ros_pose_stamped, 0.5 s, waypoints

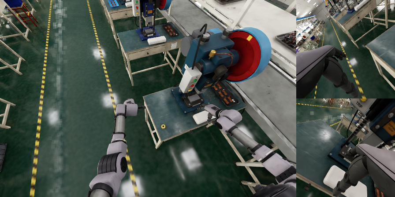R 364 -529 146, 0 0 -100, 100 0 0, 96, tips 15 -12 123, 26 105 124, 5 106 125, -16 106 122, -40 102 103. L 621 -43 119, 0 0 -100, -100 0 0, 96, tips 15 12 123, 26 -105 124, 5 -106 125, -16 -106 122, -40 -102 103. Camera 222 -23 950, 46 -17 -87, -35 -94 0
right_pose: {position: {x: 0.3639, y: -0.5292, z: 0.1456}, orientation: {x: -0.707, y: -0.707, z: 0.000, w: 0.000}}
right_gripper: {position: 0.0960}
right_thumb: {thumb_x: 0.0150, thumb_y: -0.0120, thumb_z: 0.1231}
right_index: {index_x: 0.0259, index_y: 0.1054, index_z: 0.1244}
right_middle: {middle_x: 0.0050, middle_y: 0.1063, middle_z: 0.1253}
right_ring: {ring_x: -0.0161, ring_y: 0.1062, ring_z: 0.1217}
right_little: {little_x: -0.0397, little_y: 0.1020, little_z: 0.1032}
left_pose: {position: {x: 0.6211, y: -0.0432, z: 0.1186}, orientation: {x: 0.707, y: -0.707, z: 0.000, w: 0.000}}
left_gripper: {position: 0.0960}
left_thumb: {thumb_x: 0.0150, thumb_y: 0.0120, thumb_z: 0.1231}
left_index: {index_x: 0.0259, index_y: -0.1054, index_z: 0.1244}
left_middle: {middle_x: 0.0050, middle_y: -0.1062, middle_z: 0.1253}
left_ring: {ring_x: -0.0161, ring_y: -0.1063, ring_z: 0.1217}
left_little: {little_x: -0.0397, little_y: -0.1020, little_z: 0.1032}

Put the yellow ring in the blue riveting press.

right_pose: {position: {x: 0.3637, y: -0.5291, z: 0.1264}, orientation: {x: -0.707, y: -0.707, z: 0.000, w: 0.000}}
left_pose: {position: {x: 0.6210, y: -0.0431, z: 0.0986}, orientation: {x: 0.707, y: -0.707, z: 0.000, w: 0.000}}
